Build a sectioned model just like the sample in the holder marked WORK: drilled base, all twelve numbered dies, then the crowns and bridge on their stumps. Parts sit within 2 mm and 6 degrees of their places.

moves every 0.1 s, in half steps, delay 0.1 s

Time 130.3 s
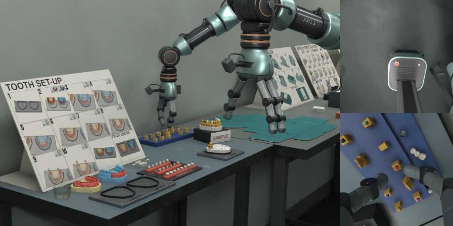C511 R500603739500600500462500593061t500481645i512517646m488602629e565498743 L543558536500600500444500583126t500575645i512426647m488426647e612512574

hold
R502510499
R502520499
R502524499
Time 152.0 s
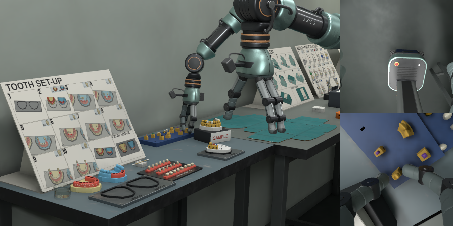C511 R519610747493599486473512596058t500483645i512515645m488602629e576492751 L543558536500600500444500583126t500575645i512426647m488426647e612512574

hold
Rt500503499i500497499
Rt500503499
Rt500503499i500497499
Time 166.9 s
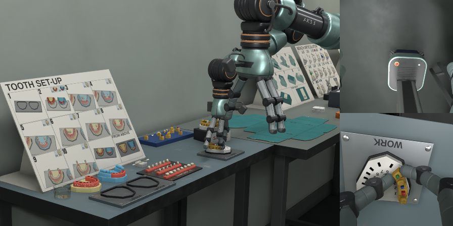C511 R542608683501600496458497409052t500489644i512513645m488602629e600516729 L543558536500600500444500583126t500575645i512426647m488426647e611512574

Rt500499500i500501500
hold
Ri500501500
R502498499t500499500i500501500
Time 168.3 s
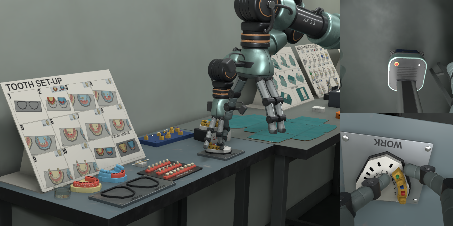C511 R542607683501600496458497409060t500483645i512518646m488602629e600516730 L543558536500600500444500583126t500575645i512426647m488426647e611512574

R503466501t500498500
R501472502500504500500
R495478510500512500500
R488486524500526500500
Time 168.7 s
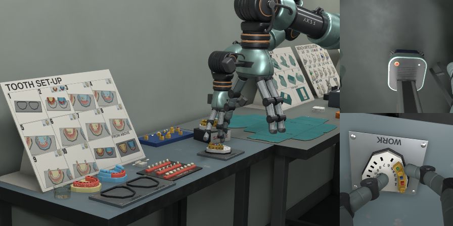C511 R542601684501600496455497411062t500481645i512518646m488602629e598513734 L543558536500600500444500583126t500575645i512426647m488426647e611512574

R475492548500550500500
R463494567500572500500
R454498581500586500500
R451500587502590499500
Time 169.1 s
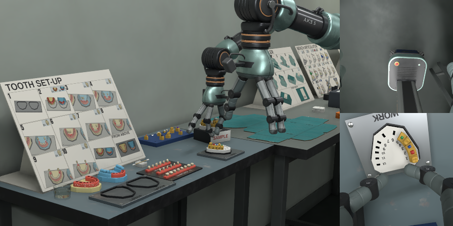C511 R534600697499600497419498442062t500481645i512518646m488602629e588503744 L543558536500600500444500583126t500575645i512426647m488426647e612512574

R449500587502594499500
R449500587502596499500
R449500587502596499500
R451498587502594499500
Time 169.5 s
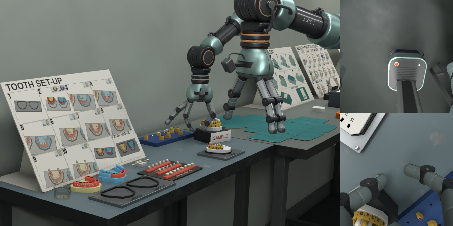C511 R523601716499600499400499507062t500481645i512518646m488602629e577494750 L543558536500600500444500583126t500575645i512426647m488426647e612512574

R449498587501594502500
R449500587501594502500
R454502581500590500500
R458502576500582500500
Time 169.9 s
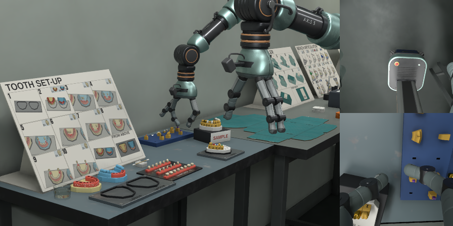C511 R512601735499600500428500569062t500481645i512518646m488602629e571490751 L543557536500600500444500583126t500575645i512426647m488426647e612512574

R464504565500568500500
R475506548502552499500
R486506526502532499500
R497504510500512500500
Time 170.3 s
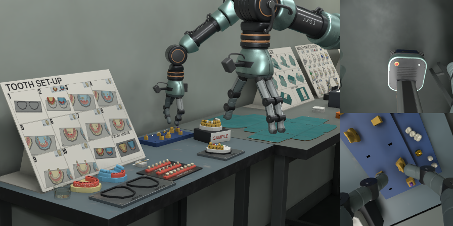C511 R506603745500600500460500592062t500481645i512518646m488602629e567493747 L543558536500600500444500583126t500575645i512426647m488426647e612512574

R501502504
R503498501501500502500
hold
hold
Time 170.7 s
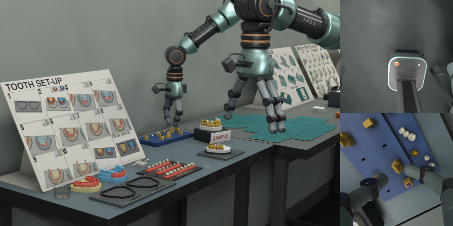C511 R506603746500600500462500592062t500481645i512518646m488602629e567494747 L543558536500600500444500583126t500575645i512426647m488426647e612512574

R503508501
R502520499
R504524499
R504520499
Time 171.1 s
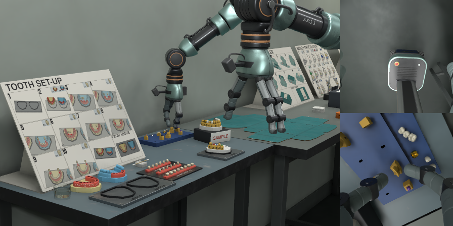C511 R506607746500600500461500592062t500481645i512518646m488602629e567498744 L543558536500600500444500583126t500575645i512426647m488426647e612512574

R504514499
R504508499
R502502499
hold
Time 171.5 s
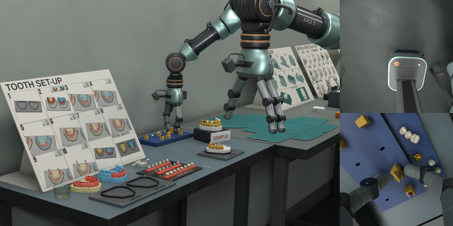C511 R506610746500600500461500592062t500481645i512518646m488602629e567500742 L543557536500600500444500583126t500575645i512426647m488426647e612512574

hold
hold
Rt500502500i500497499
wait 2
Rt500502500i500497499
Rt500502500
Rt500502500i500497499
Rt500502500i500497499
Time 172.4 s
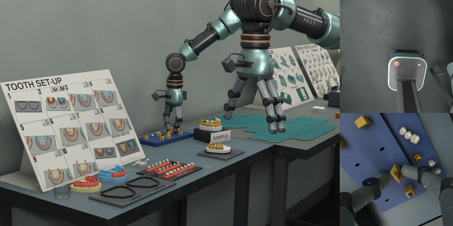C511 R506610746500600500461500592057t500484645i512514645m488602629e567500742 L543558536500600500444500583126t500575645i512426647m488426647e612512574

Rt500503499
Rt500503499i500497499
Rt500503499
Rt500503499
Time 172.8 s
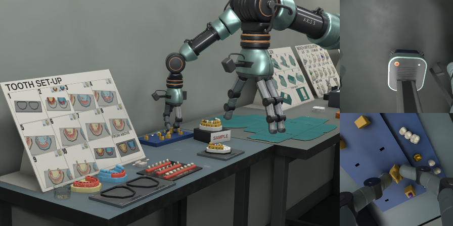C511 R506610746500600500461500592053t500486644i512512644m488602629e567500742 L543558536500600500444500583126t500575645i512426647m488426647e612512574

Rt500503499
R504496499
R502482499i500497499
R503466501
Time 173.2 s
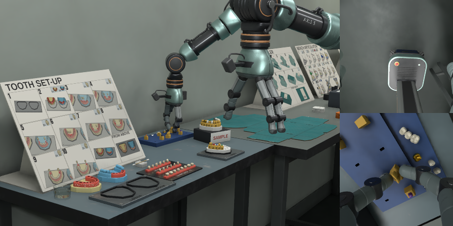C511 R506609746500600500462500592052t500487644i512512644m488602629e567499743 L543558536500600500444500583126t500575645i512426647m488426647e612512574

R504460499
R505466496500498500500
R510474488500484500500
R518480474500468500500
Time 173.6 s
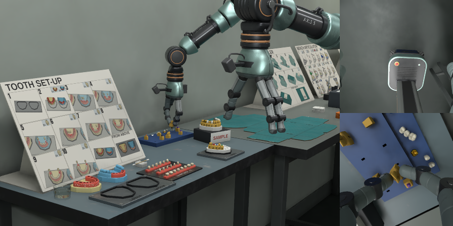C511 R506602745499600500460499592052t500488644i512512644m488602629e568492748 L543557536500600500444500583126t500575645i512426647m488426647e612512574

R530486455499444498500
R541488440499424498500
R548490429500410500500
R551492425500404500500
